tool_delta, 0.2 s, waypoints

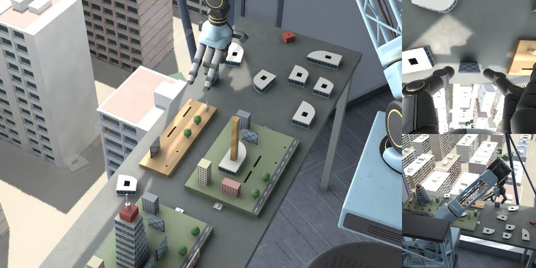R 48 1389 1649, -2 100 -3, -46 -3 -89, 61, tips 0 -43 176, 30 124 157, 0 41 178, -30 123 158. Base. Camera 1466, 0 72 69, 100 0 0

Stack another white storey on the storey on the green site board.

R519483474499500500501t500499500i500500500m500501500r500502498 B500500500
